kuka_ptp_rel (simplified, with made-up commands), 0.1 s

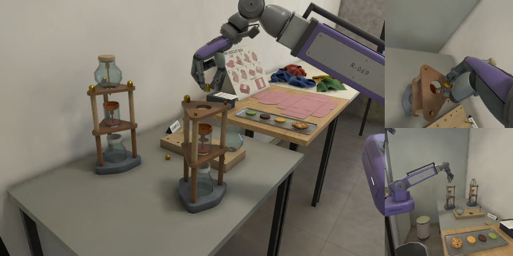R joints -2 115 27 15 -81 -23, 601 85 375, 0 0 -100, 88 47 0, 11, tips 15 33 122, 24 60 122, 6 60 123, -8 29 64, -17 31 56. Torso joints 602. Base. Camera 355 849 587, 32 -86 -40, -93 -36 2

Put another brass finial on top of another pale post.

PTP_REL {A1 -1.74, A2 -0.75, A3 3.2, A4 0.42, A5 0.46, A6 -1.37}
GRIP(0.0)
